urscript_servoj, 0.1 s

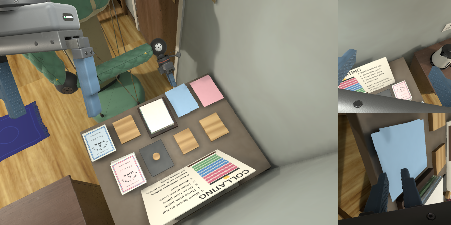R joints 12 3 -69 102 -39 -92 -16, 529 204 845, 77 -14 -62, 61 -11 78, 20. L joints 120 13 -90 96 80 -67 43, 760 -239 1591, 62 -38 -69, -67 -71 -21, 110. Torso joints 874. Base. Camera 946 -195 1859, -28 25 -93, 64 77 2
servoj([0.2044, 0.0452, -1.1972, 1.7803, -0.6774, -1.5980, -0.2791]) # right
rq_move(209) # right
servoj([2.0897, 0.2294, -1.5663, 1.6801, 1.3980, -1.1642, 0.7465]) # left
rq_move(0) # left
set_torso([0.874])
set_base([0.000, 0.000, 0.0000])

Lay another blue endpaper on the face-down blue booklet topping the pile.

servoj([0.2002, 0.0489, -1.1973, 1.7477, -0.6809, -1.5677, -0.2571]) # right
servoj([2.0890, 0.2293, -1.5666, 1.6792, 1.3980, -1.1636, 0.7457]) # left
set_base([0.000, 0.000, 0.0004])
